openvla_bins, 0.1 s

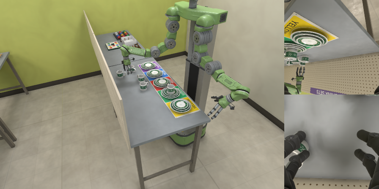R -150 -250 1952, 8 79 61, 41 53 -74, 81, tips 19 -49 146, 18 49 147, -18 49 147, -18 -49 147. L 511 101 1358, -56 46 69, -39 58 -71, 126, tips 19 101 127, 18 -102 129, -18 -102 128, -18 102 129. Base. Camera 1919, -7 -79 -61

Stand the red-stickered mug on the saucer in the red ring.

112 123 138 128 138 136 165 128 128 128 128 128 128 128 128 128 128 128 128 128 128 128 128 128 128 255 128 128 128 128 128 128 128 128 128 128 128 128 128 128 128
